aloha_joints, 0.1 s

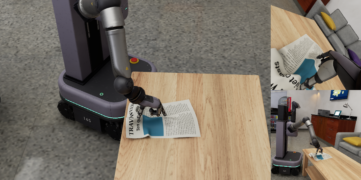R joints 133 25 -29 95 -111 45 52, 474 -351 484, 0 0 -100, 81 59 0, 60, tips 13 -10 103, 12 88 104, 5 37 63, -9 34 56. Torso joints 365. Camera 1108 -1379 1699, -42 61 -67, 85 53 -5
[2.317, 0.429, -0.503, 1.661, -1.936, 0.778, 0.899, 0.75, 0.013, -0.010, 0.103, 0.012, 0.088, 0.104, 0.005, 0.037, 0.063, -0.009, 0.034, 0.056, 0.365]

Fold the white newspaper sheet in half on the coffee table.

[2.278, 0.463, -0.471, 1.630, -1.955, 0.770, 0.877, 0.75, 0.013, -0.011, 0.103, 0.012, 0.088, 0.104, 0.005, 0.037, 0.063, -0.009, 0.034, 0.056, 0.365]
